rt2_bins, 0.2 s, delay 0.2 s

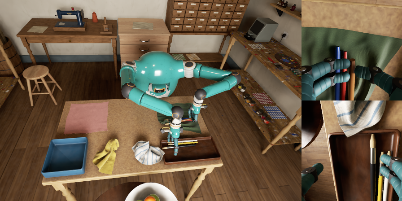R 643 6 85, 27 0 -96, -96 1 -27, 101, tips 0 -59 145, 12 58 147, -12 58 146. L 407 207 42, 1 -1 -100, 100 2 1, 6, tips 0 13 129, 12 -11 131, -12 -10 131. Base. Camera 1189 -264 1000, -71 14 -69, 13 99 7

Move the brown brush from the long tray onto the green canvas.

0 128 128 128 128 128 128 52 128 128 128 128 128 128 128 128 128 119 128 122 128 128 128 255 128 128 128 128 128 128 128 128 128 128 128 128
